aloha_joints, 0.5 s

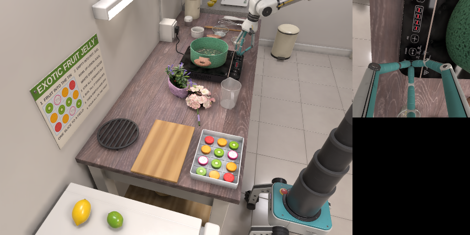R joints 52 84 -73 107 76 -64 48, 479 -541 73, 16 0 -99, 91 -39 15, 4, tips 0 -8 199, 7 4 199, -7 4 200. Torso joints 499. Base. Camera 475 813 808, 20 -69 -69, -96 -27 0
[0.915, 1.467, -1.266, 1.869, 1.318, -1.113, 0.845, 0.02, 0.000, -0.008, 0.199, 0.007, 0.004, 0.199, -0.007, 0.004, 0.200, 0.499, 0.000, 0.000, 0.000]

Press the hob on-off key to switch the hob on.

[0.911, 1.462, -1.269, 1.864, 1.313, -1.107, 0.847, 0.02, 0.000, -0.009, 0.199, 0.008, 0.004, 0.199, -0.007, 0.004, 0.200, 0.499, 0.000, 0.000, 0.000]
